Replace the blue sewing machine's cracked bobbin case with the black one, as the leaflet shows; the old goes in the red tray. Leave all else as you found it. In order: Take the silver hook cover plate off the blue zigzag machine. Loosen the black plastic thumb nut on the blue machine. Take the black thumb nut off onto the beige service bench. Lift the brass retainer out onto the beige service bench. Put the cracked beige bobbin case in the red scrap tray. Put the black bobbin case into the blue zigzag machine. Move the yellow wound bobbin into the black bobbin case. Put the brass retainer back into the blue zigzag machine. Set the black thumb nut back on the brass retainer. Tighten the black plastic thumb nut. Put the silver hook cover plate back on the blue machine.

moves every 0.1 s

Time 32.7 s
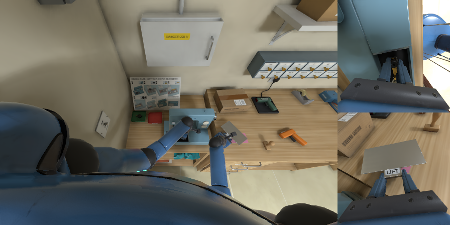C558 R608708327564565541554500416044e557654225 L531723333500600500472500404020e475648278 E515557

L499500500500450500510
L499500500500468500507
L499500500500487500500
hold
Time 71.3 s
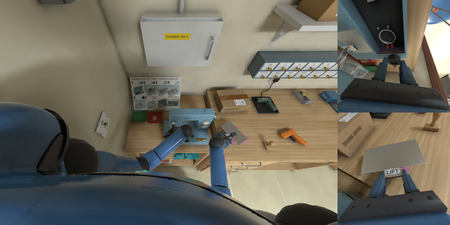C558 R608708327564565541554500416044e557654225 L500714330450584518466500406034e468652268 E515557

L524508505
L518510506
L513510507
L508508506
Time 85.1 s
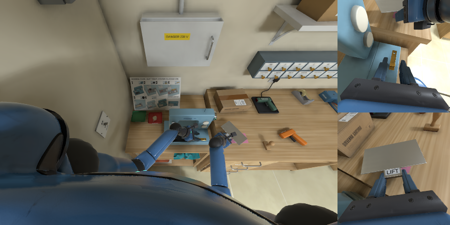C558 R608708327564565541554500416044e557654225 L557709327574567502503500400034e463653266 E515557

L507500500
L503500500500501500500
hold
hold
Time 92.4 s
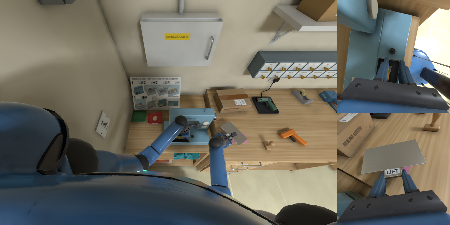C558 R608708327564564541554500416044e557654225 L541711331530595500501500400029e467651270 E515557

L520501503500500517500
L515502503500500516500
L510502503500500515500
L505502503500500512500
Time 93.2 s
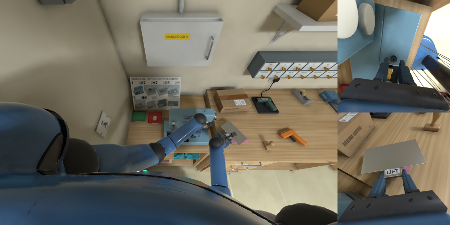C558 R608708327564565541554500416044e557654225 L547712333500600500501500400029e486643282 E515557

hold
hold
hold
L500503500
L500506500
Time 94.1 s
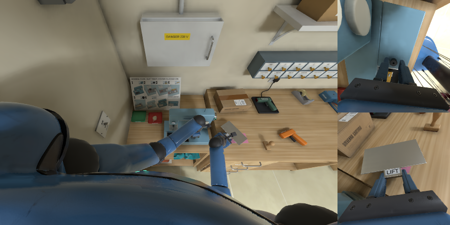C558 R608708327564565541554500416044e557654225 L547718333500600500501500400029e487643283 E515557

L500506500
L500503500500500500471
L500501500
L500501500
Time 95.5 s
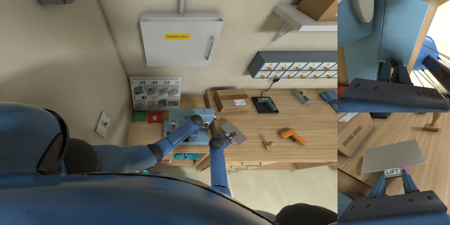C558 R608708327564565541554500416044e557654225 L543717333500600500503500400019e483645281 E515557

L470500501500492500500
L473504501500491501500
L480507501500490501500
L488507500500492500500
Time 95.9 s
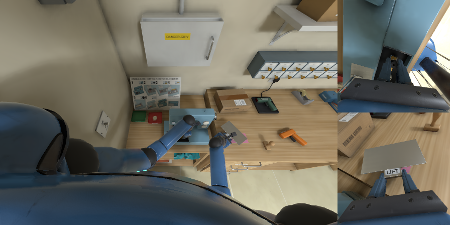C558 R608708327564564541554500416044e558654225 L532718333500600500518500402019e476648278 E515557

L495505500500495500500
L499503500
hold
hold
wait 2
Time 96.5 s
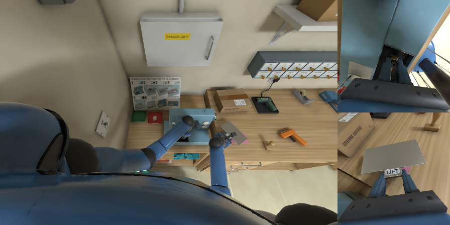C558 R608708327564565541554500416044e557654225 L531720333500600500521500402019e475648277 E515557

L499501500
L500502500
L500504500
L500505500
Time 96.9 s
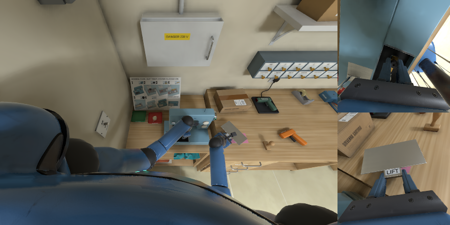C558 R608708327564565541554500416044e557654225 L531721333500600500521500402019e475648277 E515557

L500505500
L500504500
L500504500
hold
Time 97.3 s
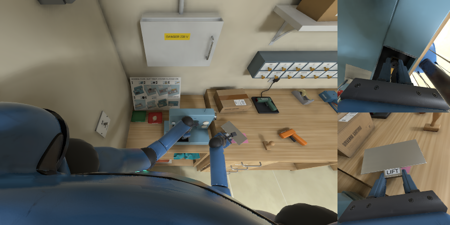C558 R608708327564565541554500416044e557654225 L531723333500600500521500402019e476648278 E515557

L499501500
L499501500
hold
hold
L499501500500522500500
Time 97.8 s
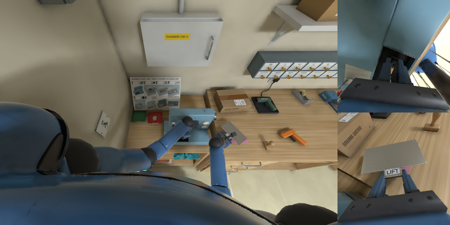C558 R608708327564564541554500416044e557654225 L531723334500600500516500401019e476648278 E515557

L499501500500545500500
L499501500500553500500
L499501500500554500500
L499501500500555500500
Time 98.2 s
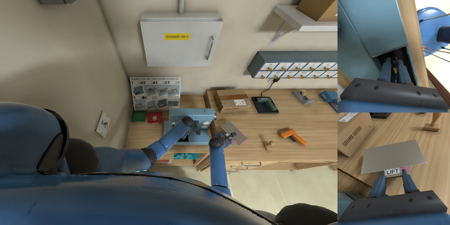C558 R608708327564565541554500416044e557654225 L531723334500600500449500414019e476648278 E515557

L499501500500555500500
L499501500500554500500
L499501500500554500500
L499501501500555500500
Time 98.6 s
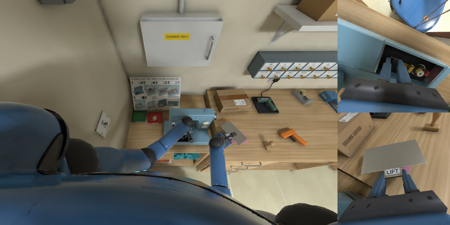C558 R608708327564565541554500416044e557654225 L531723333500600500401500490019e476648278 E515557

L499501501500555500500
L500501501500554500500
L500501501500554500500
L500501500500554500500
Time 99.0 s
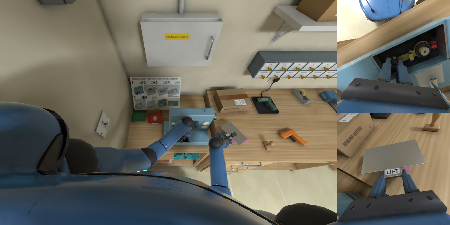C558 R608708327564564541554500416044e557654225 L531723334500600500425500566019e476648278 E515557

L500501500500555500500
L500501500500555500500
L500501500500554500500
L500501500500554500500
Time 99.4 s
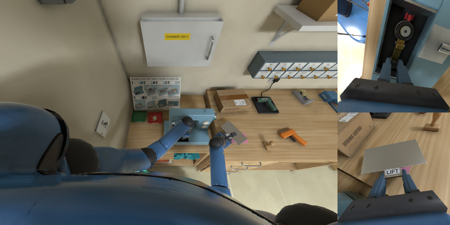C558 R608708327564564541554500416044e557654225 L531723333500600500488500599019e476648278 E515557

L500501500500551500510
L500500500500533500508
L500500500500513500500
hold
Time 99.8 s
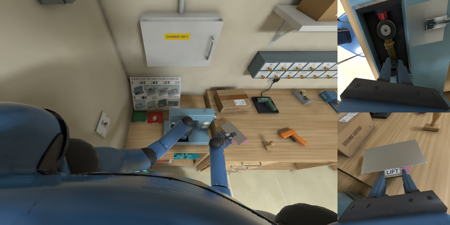C558 R608708327564565541554500416044e557654225 L531723333500600500538500593023e476648278 E515557

L500500500500501500500
hold
hold
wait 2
L500499500500477500500
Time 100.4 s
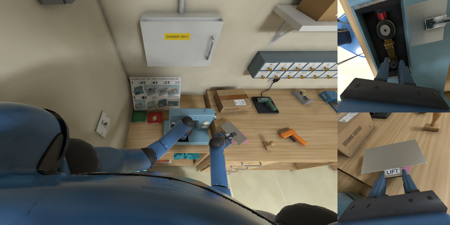C558 R608708327564565541554500416044e557654225 L531723334500600500534500594027e476648278 E515557

L500499500500454500500
L500500499500447500500
L500500499500446500500
L500500500500446500500
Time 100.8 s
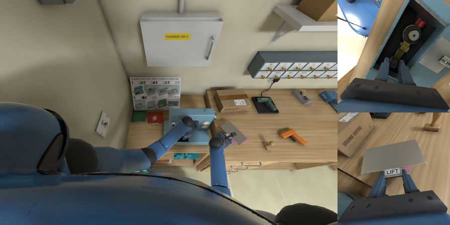C558 R608708327564565541554500416044e557654225 L531723333500600500454500589027e476648278 E515557

L500500500500446500500
L500499500500446500500
L500499500500447500500
L500500500500447500500
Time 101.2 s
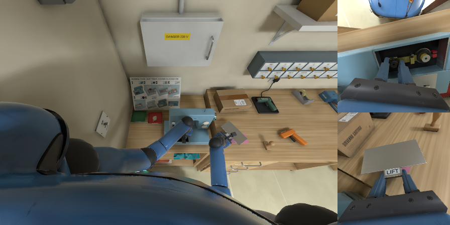C558 R608708327564565541554500416044e557654225 L531723334500600500404500527027e476648278 E515557

L499500500500446500500
L499500500500446500500
L500500499500446500500
L500499499501446500500
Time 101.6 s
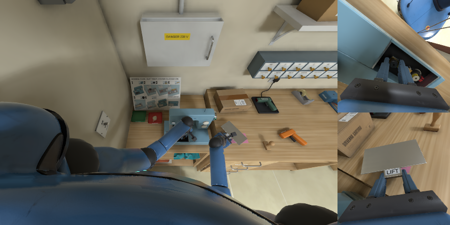C558 R608708327564565541554500416044e557654225 L531723333500600500415500447027e476648278 E515557

L500499500501446500500
L500500500500447500500
L500500500500447500500
L500500500500446500500
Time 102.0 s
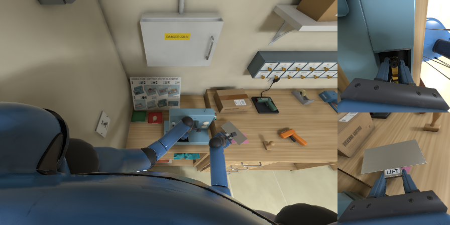C558 R608708327564565541554500416044e557654225 L531723333500600500482500402027e476648278 E515557

L500500500500450500484
L500499500500468500500
L500499499500491500500
L500500499500520500500
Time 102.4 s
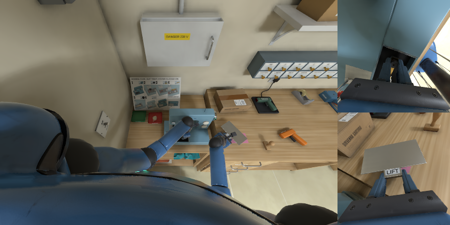C558 R608708327564565541554500416044e557654225 L531723333500600500515500401019e476648278 E515557

L499500500500543500500
L499500500500553500500
L499500500500554500491
L500500500500554500500
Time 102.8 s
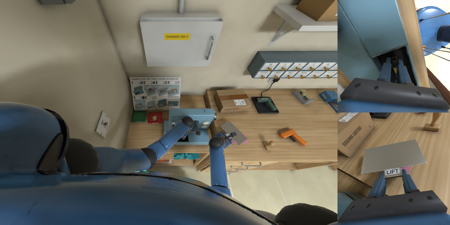C558 R608708327564565541554500416044e557654225 L531723333500600500448500414019e476648278 E515557

L500500500500554500500
L500500500500554500500
L499500500500554500500
L500500500500554500500
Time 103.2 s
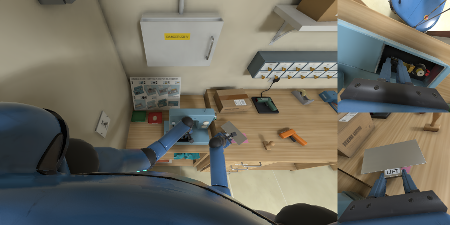C558 R608708327564565541554500416044e557654225 L531723333500600500400500491019e475648277 E515557

L500500500500553500500
L500500500500553500500
L500500500500554500500
L500500500500554500500
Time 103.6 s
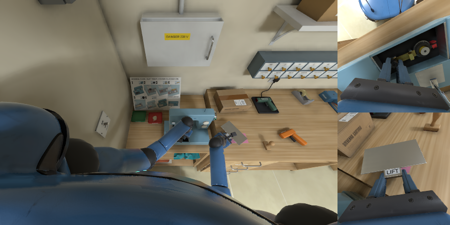C558 R608708327564564541554500416044e557654225 L531723333500600500426500567019e476648277 E515557

L500500500500554500500
L500500500500554500500
L500500500500553500500
L500500500500553500500
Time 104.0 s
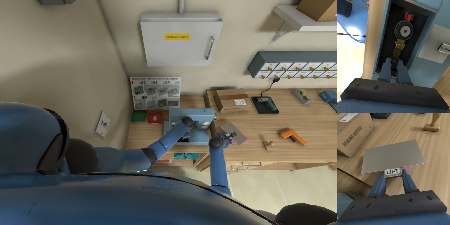C558 R608708327564565541554500416044e557654225 L531723333500600500499500600019e476648278 E515557

L500500500500550500510
L500500500500532500508
L500500500500513500500
hold
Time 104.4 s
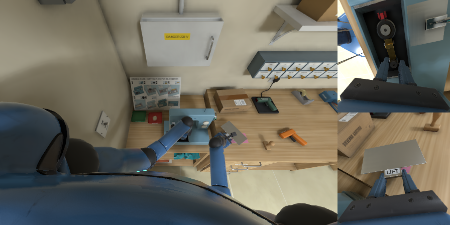C558 R608708327564565541554500416044e557654225 L531723333500600500539500592029e476648278 E515557

hold
hold
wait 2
L500500500500477500500
L500500500500454500500
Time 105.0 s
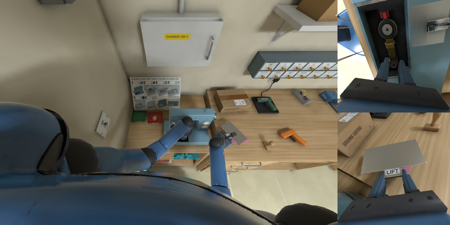C558 R608708327564565541554500416044e557654225 L531723334500600500525500597027e476648278 E515557

L500500500500447500500
L499499499500446500500
L499499499500446500500
L500500500500447500500
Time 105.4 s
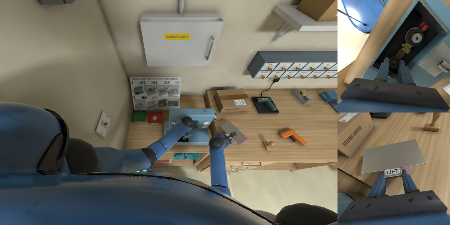C558 R608708327564565541554500416044e557654225 L530723333500600500445500584027e475648277 E515557

L500500500500447500500
L500500500500446500500
L500500500500446500500
L500499500500446500500
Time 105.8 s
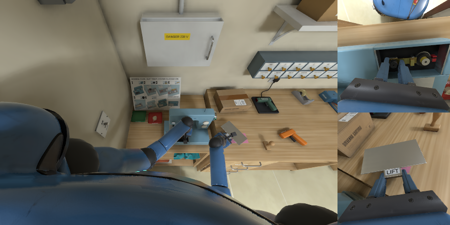C558 R608708327564565541554500416044e557654225 L531723334500600500401500516027e476648278 E515557

L500499500500446500500
L500500500500447500500
L500500499500447500500
L500500499500446500500
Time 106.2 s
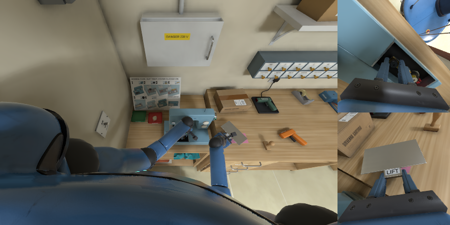C558 R608708327564565541554500416044e557654225 L531723333500600500421500439027e476648278 E515557

L500500500500446500500
L500499500500446500500
L500499500500446500500
L499500500501450500484
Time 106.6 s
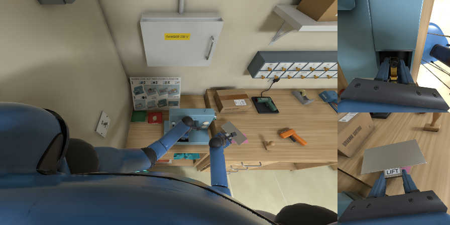C558 R608708327564565541554500416044e557654225 L531723333500600500482500402027e476648278 E515557

L499500500501469500500
L500500499500492500500
L500499500500520500500
L500500500500543500500
